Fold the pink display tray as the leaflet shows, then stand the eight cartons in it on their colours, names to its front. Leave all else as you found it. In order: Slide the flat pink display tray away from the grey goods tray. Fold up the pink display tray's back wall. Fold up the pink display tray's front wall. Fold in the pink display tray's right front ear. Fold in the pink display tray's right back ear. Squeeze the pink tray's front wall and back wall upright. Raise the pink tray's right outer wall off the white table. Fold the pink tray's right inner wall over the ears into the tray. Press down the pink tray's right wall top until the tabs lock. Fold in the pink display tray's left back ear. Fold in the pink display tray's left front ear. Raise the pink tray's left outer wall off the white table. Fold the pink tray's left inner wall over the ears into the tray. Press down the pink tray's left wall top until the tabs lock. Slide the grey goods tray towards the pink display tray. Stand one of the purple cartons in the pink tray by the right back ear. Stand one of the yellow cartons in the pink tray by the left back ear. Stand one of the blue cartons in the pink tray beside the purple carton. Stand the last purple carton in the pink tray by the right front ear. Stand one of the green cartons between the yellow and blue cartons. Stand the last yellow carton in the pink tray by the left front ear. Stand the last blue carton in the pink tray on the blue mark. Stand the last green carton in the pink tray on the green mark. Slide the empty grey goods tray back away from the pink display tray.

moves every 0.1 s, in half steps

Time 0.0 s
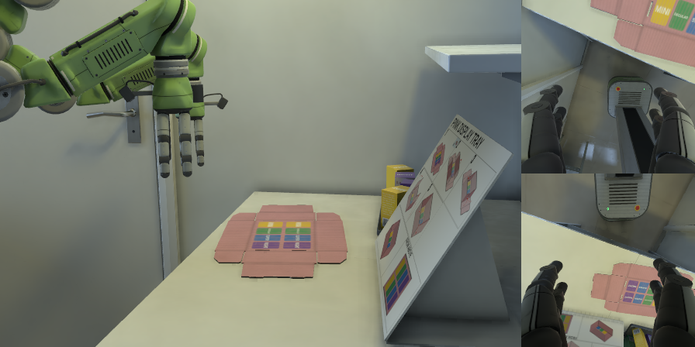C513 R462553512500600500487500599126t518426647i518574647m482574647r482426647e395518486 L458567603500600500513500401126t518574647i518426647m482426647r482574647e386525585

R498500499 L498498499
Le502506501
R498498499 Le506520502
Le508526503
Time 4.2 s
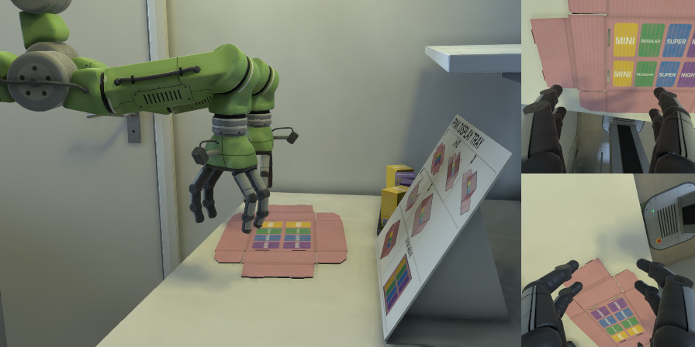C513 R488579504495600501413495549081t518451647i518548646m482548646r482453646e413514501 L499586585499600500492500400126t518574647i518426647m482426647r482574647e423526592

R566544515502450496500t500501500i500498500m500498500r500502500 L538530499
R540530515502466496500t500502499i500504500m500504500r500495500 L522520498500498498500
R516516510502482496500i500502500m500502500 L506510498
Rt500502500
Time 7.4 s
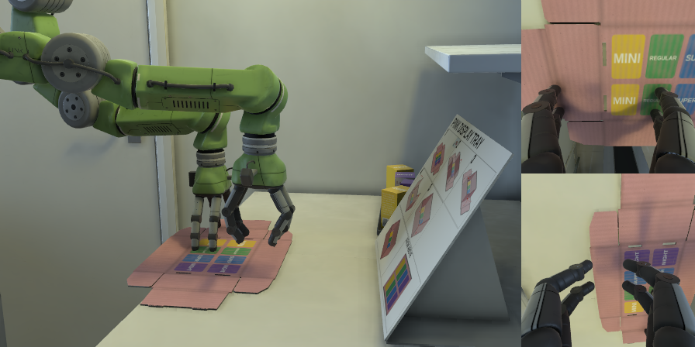C513 R498586506496600501403496523043t518470647i518529646m482529646r482470646e424508502 L473600553502600499477500403126t519575646i518424646m482423646r482575646e403534585

L449514463502506504500r500496502
L468514481502504504500i500507502m500508503
Lr500496502
L490516498t499498501m500508503
L490516500502502502500m500509503
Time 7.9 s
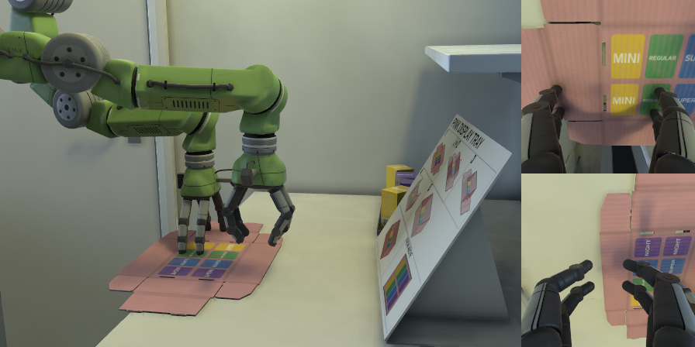C513 R498586507497600501403496523043t518470647i518529646m482529646r482470646e424508502 L469600549501600499476500403126t518574647i518426646m482424646r482575646e400534585

Lr500496502
Li500506503
hold
Lm500509504
L490516500
R500500498 Lm500509503r500496501
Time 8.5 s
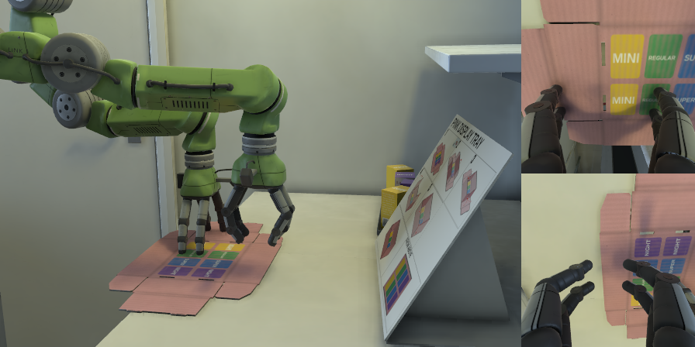C513 R498586506497600501403496523043t518470647i518529646m482529646r482470646e424508502 L469600549501600499476500403126t518574647i518426647m482425647r482574647e400534585

hold
hold
R498500500
Lt499499500
R500500500 L490514500500502500500i500507502
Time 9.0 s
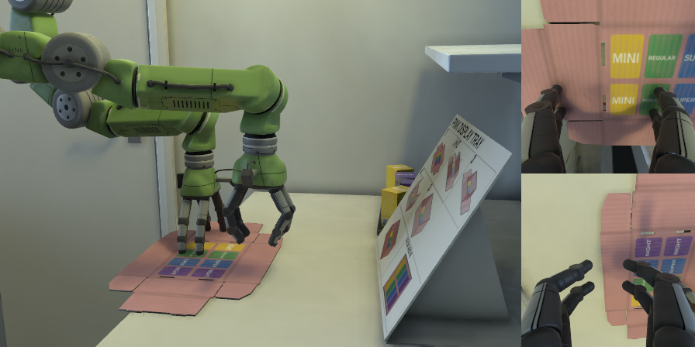C513 R498586506497600501403496523043t518470647i518529646m482529646r482470646e425508502 L469600549501600499476500403126t518574647i518426647m482426646r482574646e400534585

R506500498500498502500 L490512502500502494500
R502500500500496504500 L488512502498502486500
R492500502500498502500 L486512502496502476500
R486504502500500502500 L486512502494500472500i500505501m500508503r500496502
